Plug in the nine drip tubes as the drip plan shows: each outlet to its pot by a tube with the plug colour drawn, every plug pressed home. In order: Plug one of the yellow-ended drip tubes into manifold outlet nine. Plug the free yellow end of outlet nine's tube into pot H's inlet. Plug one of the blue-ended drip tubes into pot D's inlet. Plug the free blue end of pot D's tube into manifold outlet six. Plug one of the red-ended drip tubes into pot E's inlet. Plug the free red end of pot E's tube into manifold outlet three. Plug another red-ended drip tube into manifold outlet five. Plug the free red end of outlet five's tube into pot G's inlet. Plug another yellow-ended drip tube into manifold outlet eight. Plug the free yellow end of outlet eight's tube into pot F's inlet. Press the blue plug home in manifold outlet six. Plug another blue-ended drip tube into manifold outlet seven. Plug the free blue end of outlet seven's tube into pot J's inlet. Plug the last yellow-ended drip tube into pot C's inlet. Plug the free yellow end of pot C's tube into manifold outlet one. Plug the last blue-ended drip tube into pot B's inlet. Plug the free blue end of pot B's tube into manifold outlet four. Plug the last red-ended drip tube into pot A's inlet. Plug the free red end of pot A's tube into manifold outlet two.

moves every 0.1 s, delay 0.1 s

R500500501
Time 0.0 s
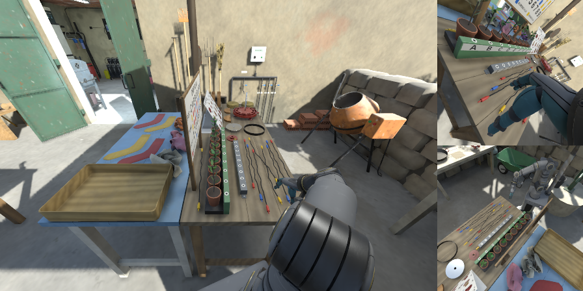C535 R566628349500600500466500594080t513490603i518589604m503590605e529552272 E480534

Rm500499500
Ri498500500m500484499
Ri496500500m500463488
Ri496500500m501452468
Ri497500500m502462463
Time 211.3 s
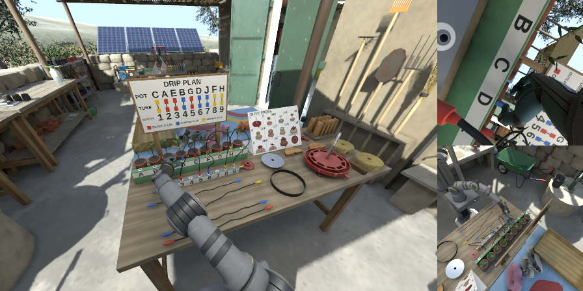C535 R443643417559533574424490565013t514521590i514558591m505536562e479596307 E480534

hold
R502499501
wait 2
R503498503
R505497506501500500500
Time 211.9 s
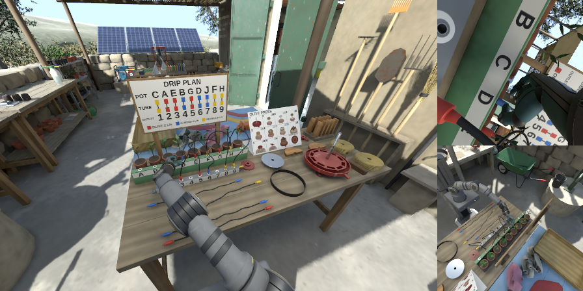C535 R444643418558533574424489565013t514521590i514558591m505536562e479597307 E480534

R507497508
R508497510
R509498510501501500500
R509499510
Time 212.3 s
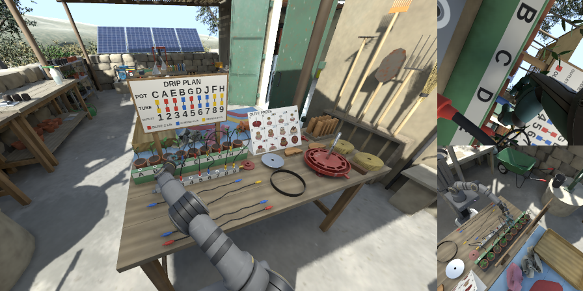C535 R446642420559533574424489565013t514521590i514558591m505536562e480597308 E480534

R508500509
R507500508
hold
hold
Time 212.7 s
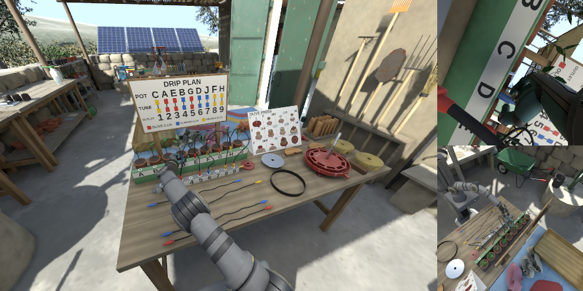C535 R448642423559532574425489565013t514521590i514558591m505536562e481598310 E480534

hold
hold
Rt501505500i501495500
R501500501
hold
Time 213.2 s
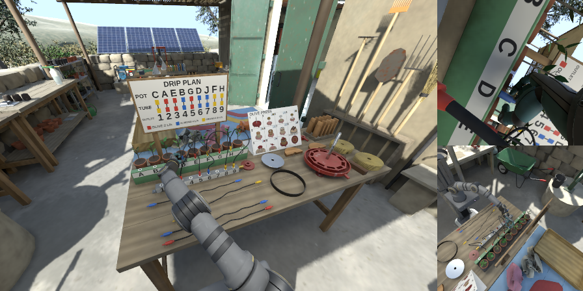C535 R448642423559532574425489565012t514522590i514557591m505536562e481599310 E480534

Ri500495500
Ri500495500
Rt500501500
Rt500502500i500499500
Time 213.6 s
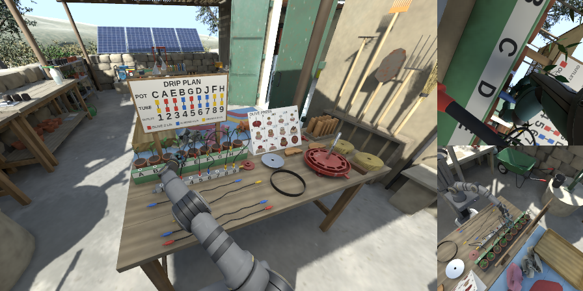C535 R448642423559532574425488565005t515526590i515551592m505536562e481599311 E480534

Rt500499500
Rt500504498i501494497m500500499
Rt501511494i503488493m500500498
Rt502516491i504484490m500500497
Rt502514492i502486491
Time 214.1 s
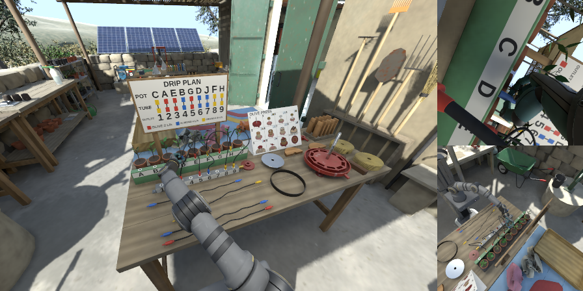C535 R448642424559532574425488565001t515528590i519548591m505536561e481599311 E480534

Rt502515493i499485491m500500497
R500499499
Rm500500497
Rt503515492
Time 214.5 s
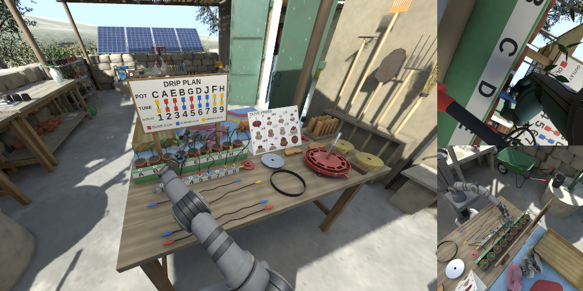C535 R448642423559532574425489565001t514529590i516548591m506536557e481599311 E480534

hold
Rm500500498
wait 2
R500499499m500501498
R499500497e496500495
R499501496
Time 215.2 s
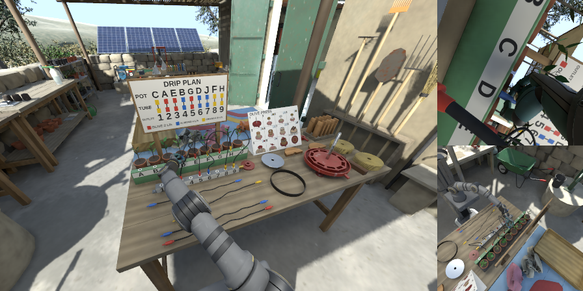C535 R448642423559532574425489565001t514529590i516548591m506537554e481599310 E480534

R499503496
R499505497
R499507498
R499508498
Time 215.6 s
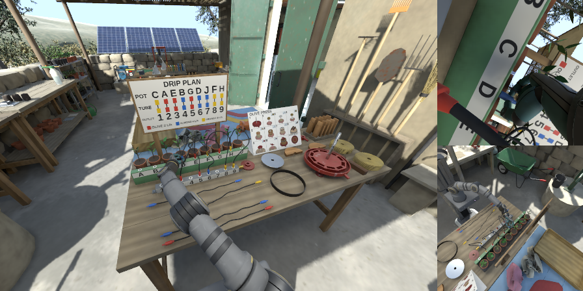C535 R448642423559532574425488565001t514529590i516548592m506537553e480599309 E480534

R499509498
R499510498499499500500
hold
hold
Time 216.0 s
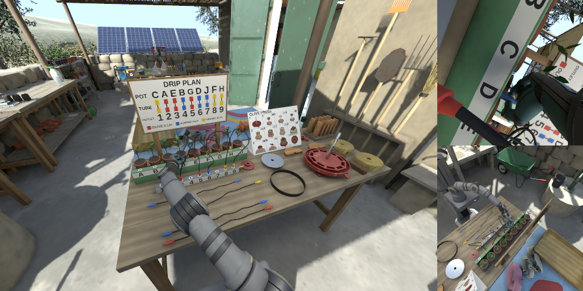C535 R448643423559532574425488565001t513529590i516548592m506537553e479600310 E480534

R500500500499500500500
hold
hold
hold
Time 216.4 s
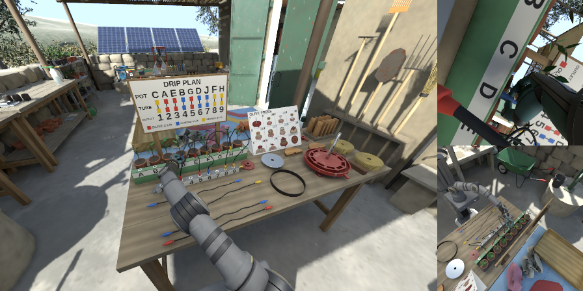C535 R448643423559533574425488565001t513529590i516548592m506537553e480600310 E480534

R500501499
hold
R499501497
R498501496
R497502496
R497503497
R497504497
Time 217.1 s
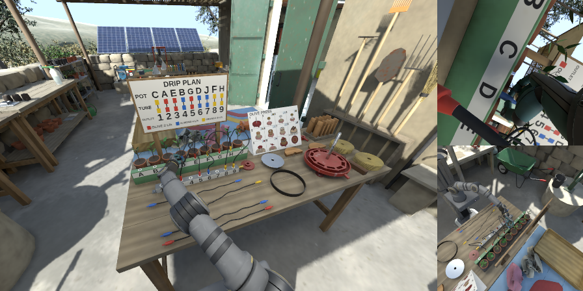C535 R448643422559533574425488565001t514529590i516548592m506537553e480599309 E480534

R498505497
R498506497t505514492i503484489
R498507497
R498508497
hold
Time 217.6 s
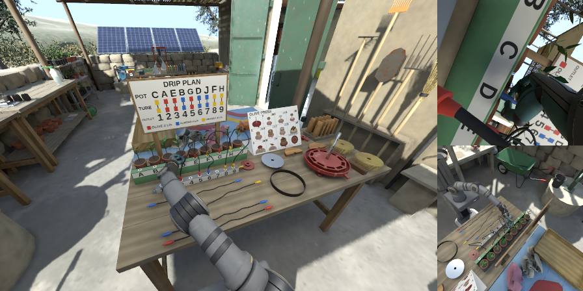C535 R448643422559532574425488565001t513529590i516548592m506537553e479600309 E480534

hold
hold
R498505498
R498503498
R498501498
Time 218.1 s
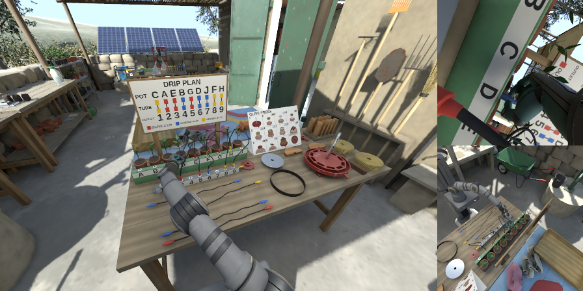C535 R448643423559532574425488565001t513529590i515548592m506537553e479600310 E480534

R498499498
R498497498
R498495497
R498494497
